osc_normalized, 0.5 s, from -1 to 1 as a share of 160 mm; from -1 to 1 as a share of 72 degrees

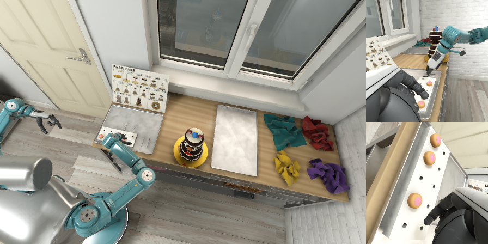R 532 -82 91, 36 -48 -80, 40 85 -34, 29, tips 15 17 124, 15 77 125, 6 43 74. L 363 293 220, -37 -55 -75, -72 68 -14, 44, tips 15 -6 124, 15 -87 126, 6 -44 75. Base. Camera 195 -552 1263, 47 15 -87, 42 -91 7

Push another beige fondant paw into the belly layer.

[-0.101, 0.389, -0.031, 0.184, -0.143, -0.248, 0.40, 0.000, 0.000, 0.000, 0.000, 0.000, 0.000, 0.000, 0.000, 0.000, 0.000, 0.000, 0.000, 0.000, 0.000, 0.000, 0.08, 0.000, 0.000, 0.000, 0.000, 0.000, 0.000, 0.000, 0.000, 0.000, 0.000, 0.000, 0.000]
